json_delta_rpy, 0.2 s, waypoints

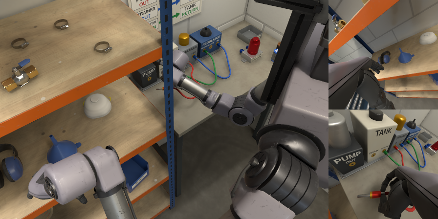R 521 -262 75, 21 36 -91, -2 -93 -38, 0, tips 14 34 108, 21 52 110, 5 45 62, -12 43 55, -28 40 51. L 487 386 347, 0 0 -100, -100 0 0, 96, tips 15 12 123, 26 -105 124, 5 -106 125, -16 -106 122, -40 -102 103. Base. Camera 117 501 996, 31 -55 -78, -89 -46 -4

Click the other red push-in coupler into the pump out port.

{"right": {"position": {"x": 19.4, "y": 2.7, "z": 0.3}, "rotation": {"roll": 2.8, "pitch": 0.9, "yaw": -13.5}, "thumb": {"thumb_x": 2.0, "thumb_y": 9.0, "thumb_z": -4.0}, "index": {"index_x": -1.0, "index_y": -9.1, "index_z": -5.2}, "middle": {"middle_x": 0.0, "middle_y": 0.0, "middle_z": -0.8}, "ring": {"ring_x": 0.0, "ring_y": 0.7, "ring_z": 0.2}, "little": {"little_x": 0.2, "little_y": 0.1, "little_z": -0.1}}, "left": {"position": {"x": -0.2, "y": -0.1, "z": -0.1}, "rotation": {"roll": -0.1, "pitch": 0.0, "yaw": 0.0}}, "base": {"forward": 0.1, "left": -0.1, "turn_left": 0.0}}
